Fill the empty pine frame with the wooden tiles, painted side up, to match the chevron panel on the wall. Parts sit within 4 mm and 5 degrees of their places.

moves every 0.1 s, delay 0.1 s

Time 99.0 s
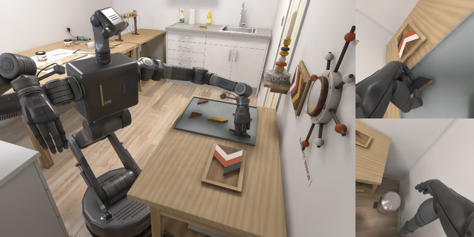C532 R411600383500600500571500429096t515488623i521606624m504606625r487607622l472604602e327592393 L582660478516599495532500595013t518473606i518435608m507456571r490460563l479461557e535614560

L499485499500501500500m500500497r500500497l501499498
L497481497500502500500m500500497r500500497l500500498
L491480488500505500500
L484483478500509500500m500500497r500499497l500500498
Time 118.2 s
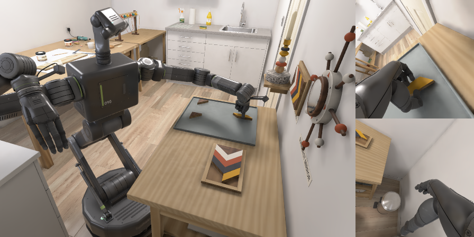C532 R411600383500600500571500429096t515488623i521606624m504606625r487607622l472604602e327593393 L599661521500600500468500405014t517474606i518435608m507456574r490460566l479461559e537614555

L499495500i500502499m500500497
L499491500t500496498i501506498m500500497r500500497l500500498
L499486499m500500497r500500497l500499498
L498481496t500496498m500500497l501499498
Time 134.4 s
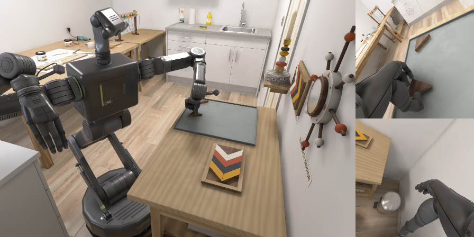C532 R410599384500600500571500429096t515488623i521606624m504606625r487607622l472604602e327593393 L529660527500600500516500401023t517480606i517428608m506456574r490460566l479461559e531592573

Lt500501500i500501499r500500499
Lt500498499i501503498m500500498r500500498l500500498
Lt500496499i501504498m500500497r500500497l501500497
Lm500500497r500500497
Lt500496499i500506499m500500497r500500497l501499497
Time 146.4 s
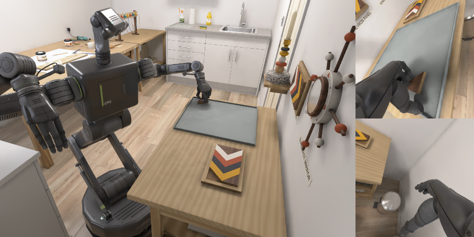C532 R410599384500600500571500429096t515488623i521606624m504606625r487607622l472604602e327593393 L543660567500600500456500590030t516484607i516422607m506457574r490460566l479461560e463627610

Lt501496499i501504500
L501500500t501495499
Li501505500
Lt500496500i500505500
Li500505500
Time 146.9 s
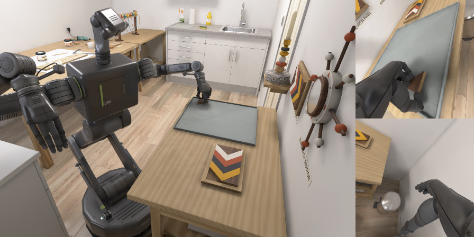C532 R410599384500600500571500429096t515488623i521606624m504606625r487607622l472604602e327593393 L543660567500600500456500590023t516480606i517428608m506457574r490460566l479461560e463627610

Lt500501500i500501500
Lt500498499i500503499m500500499r500500499l500500498
Lt500496499i500504498m500500497r500500497l501500497
hold
Lt500495499i501506499m500500497r500500497l501499497
Lm500500497r500500497
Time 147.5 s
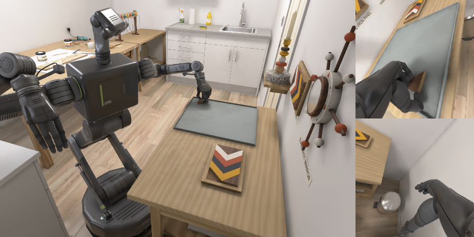C532 R410599384500600500571500429096t515488623i521606624m504606625r487607622l472604602e327593393 L543660567500600500456500590023t516480607i517428608m507457571r490460563l479460557e463627610

Lm500500497l500500498
Li501506498m500500497r500500497l500500498
hold
L500497499m500500497r500499497l500499498
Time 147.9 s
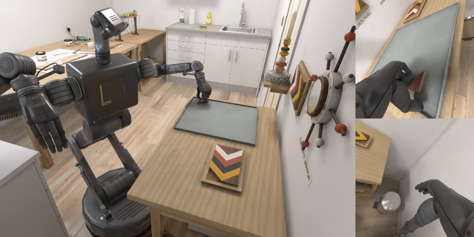C532 R410599384500600500571500429096t515488623i521606624m504606625r487607622l472604602e327593393 L543660567500600500456500590023t517480607i517428608m507457567r491460560l479460554e463627610

L500493499
L500487498m500500497r499499498l500499498
L500483496500499500500
L500481487500496500500
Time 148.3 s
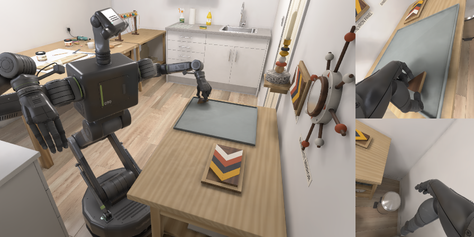C532 R410599384500600500571500429096t515488623i521606624m504606625r487607622l472604602e327593393 L543657567500600500456500590023t517480607i517428608m507457564r490459557l479459552e464625611

L499482475500493500500m500498499r500499499e506498500
L497487460500490500500e509499499
L496493450500487501500e514497499
L496497445500485501500e518494500
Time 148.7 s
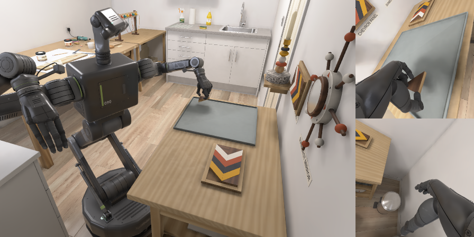C532 R410599384500600500571500429096t515488623i521606624m504606625r487607622l472604602e327593393 L542651556500600500447500585024t517480607i517428608m507455563r490458556l478458551e468624611

L496498445499485500500e525492497
L496499447499486500500e530491496
L496499448499486500500e537489493
L497499449499486500500e544489488
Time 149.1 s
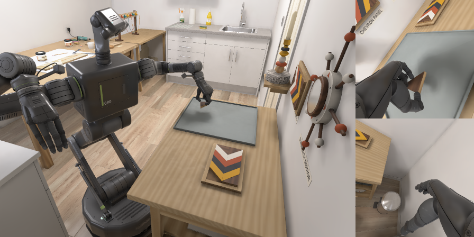C532 R410599384500600500571500429096t515488623i521606624m504606625r487607622l472604602e327593393 L541651534499600500431499573024t517480607i517428608m507455563r490458556l478458551e480620610

L497499449499486500500
L496500448499485500500
L496500446500484500500
L496499443500484500500
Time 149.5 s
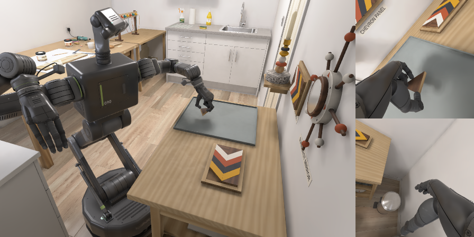C532 R410599384500600500571500429096t515488623i521606624m504606625r487607622l472604602e327593393 L541651514500600499419500558024t517480607i517428608m507455563r490458556l478458551e503611602

L496498440499483500500
Re500500501 L496499438499483501500e566450423
L495499435499482501500
L493500432499482501500
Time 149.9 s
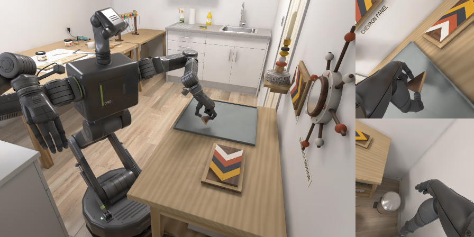C532 R410599384500600500571500429096t515488623i521606624m504606625r487607622l472604602e327593393 L540651491499600499408500538024t517480607i517428608m507455563r490458556l478458551e531591574

L494499432499482500500
L494499433499482500500
L494498434499482499500
L494498434499482499500e497492414
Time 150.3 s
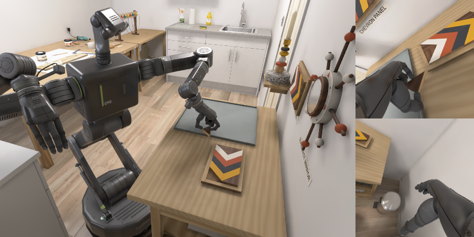C532 R411599383500600500571500429096t515488623i521606624m504606625r487607622l472604602e327592393 L539651464499600498401499514024t517480607i517428608m507455563r490458556l478458551e540584537

L493499434499482500500e487491415
L494499434499482500500e480494420
L494499434499482500500e475502425
L494499435499482500500e469508428
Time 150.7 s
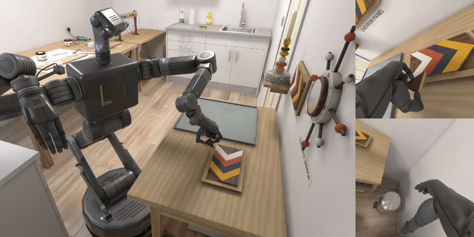C532 R410600383500600500571500429096t515488623i521606624m504606625r487607622l472604602e327593393 L538651437500600498401500489024t517480607i517428608m507455563r490458556l478458551e535582505

L495501437499482499500
L496502441499483499500
L496504447499485499500
L497505461499489500500
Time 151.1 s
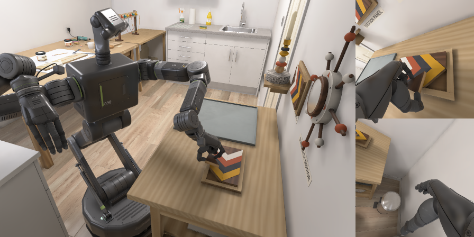C532 R410600383500600500571500429096t515488623i521606624m504606625r487607622l472604602e327593393 L536652413501600498406500466024t517480607i517428608m507455563r490458556l478458551e520588479

L499505475499493499500
L501503489
L501502497
hold
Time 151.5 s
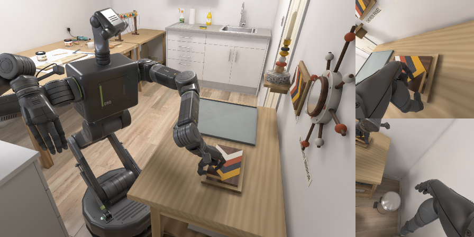C532 R410600383500600500571500429096t515488623i521606624m504606625r487607622l472604602e327592393 L536654403501600498409500458024t517480607i517428608m507455563r490458556l478458551e513592472

L501500502499500500500
hold
hold
hold
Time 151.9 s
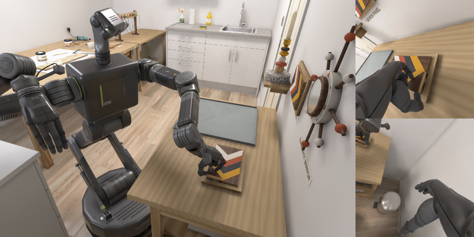C532 R410600383500600500571500429096t515488623i521606624m504606625r487607622l472604602e327592393 L536655403502600497409500458024t517480607i517428608m507455563r490458556l478458551e514592472

hold
hold
L500498502
L500498503
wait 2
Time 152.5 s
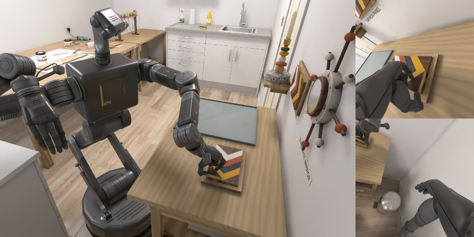C532 R410600383500600500571500429096t515488623i521606624m504606625r487607622l472604602e327592393 L536654403501600497409500458024t517480607i517428608m507455563r490458556l478458551e514592472

hold
L500502502
L500506502499500500500
L501507503
L503505503
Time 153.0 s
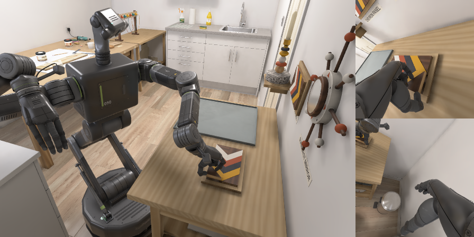C532 R410600383500600500571500429096t515488623i521606624m504606625r487607622l472604602e327592393 L536656404502600496409500458024t517480607i517428608m507455563r490458556l478458551e515593473

L503503502
L502502502
L501502502
L500502502
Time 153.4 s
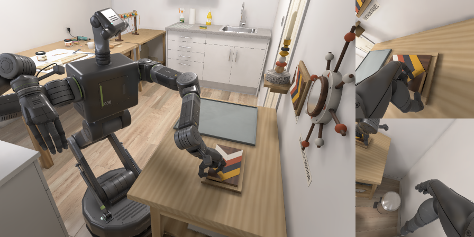C532 R410600383500600500571500429096t515488623i521606624m504606625r487607622l472604602e327592393 L537658404501600496409500458024t517480607i517428608m507455563r490458556l478458551e515594473

hold
L500500501
hold
Lt499495498r500499499
hold
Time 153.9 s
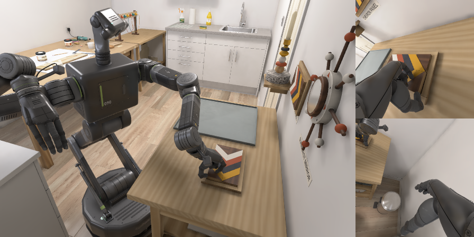C532 R410600383500600500571500429096t515488623i521606624m504606625r487607622l472604602e327592393 L537659404502600496409500458024t516480607i517428608m507455563r490457556l478458551e515595473

hold
L500499501t500498499i501503499
L500500501t501500500i500501500
Lt500501500i500499500
L500498501t499502500i499498500
L500495501t499503500i499497500
